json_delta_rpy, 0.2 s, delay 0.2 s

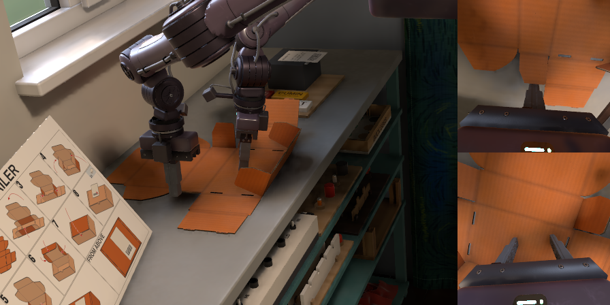R 482 -12 16, 19 10 -98, 46 -89 0, 66. L 527 195 44, -1 11 -99, -99 -15 -1, 0. Base. Camera -319 1284 774, 49 -76 -44, -87 -48 -14

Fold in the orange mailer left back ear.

{"right": {"position": {"x": -0.1, "y": -1.5, "z": -0.4}}, "left": {"position": {"x": 2.3, "y": -13.5, "z": 4.7}, "rotation": {"roll": -6.7, "pitch": -0.9, "yaw": 0.1}}, "base": {"forward": 0.0, "left": -0.3, "turn_left": 0.0}}
